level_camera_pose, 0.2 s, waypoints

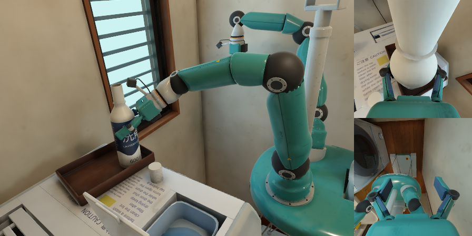R 264 316 1112, 0 100 0, 60 0 80, 96. L -208 320 611, -85 47 -25, -29 0 96, 69. Camera 457, -4 44 90, 100 10 0
R566579528500600500560500580096 L448580403415547475471500596069

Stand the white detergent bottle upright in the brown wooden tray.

L448580403415547475471500596096
